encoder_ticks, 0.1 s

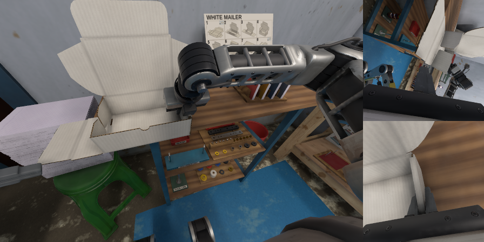R joints 99 38 -88 126 -113 91 -93, 437 -104 865, 55 0 -83, 0 -100 0, 9. L joints 51 113 -68 133 164 -39 -1, 316 249 863, 39 -81 -44, 17 -40 90, 0. Torso joints 231. Base. Head -15 42. Camera 120 -22 1111, 72 -19 -67, -26 -97 0
3176,2483,1048,3480,760,3079,989,9,2632,3330,1275,3557,3914,1606,2034,0,231,0,0,2048,1878,2526

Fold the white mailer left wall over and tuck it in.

3173,2481,1045,3482,752,3078,996,0,2771,3299,1060,3522,3921,1606,1951,0,231,0,0,2048,1879,2526
